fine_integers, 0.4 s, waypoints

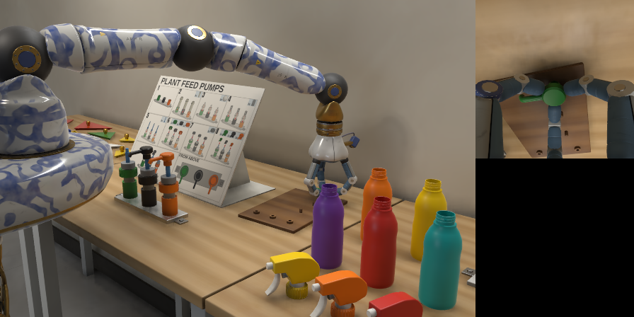R 644 -261 21, 1 1 -100, -59 -80 -1, 28, tips 0 -23 133, 19 11 133, -18 10 133. Base. Camera -313 -954 435, 67 70 -27, 72 -69 -1
64408,-26095,2112,-29743,9807,-35,2760,0,-2290,13302,1853,1062,13259,-1841,1039,13261,0,0,0

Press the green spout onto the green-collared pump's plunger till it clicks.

64269,-26115,2591,-29743,9809,-34,786,0,-362,11894,-665,-417,10935,684,-444,10936,-2,-4,-1
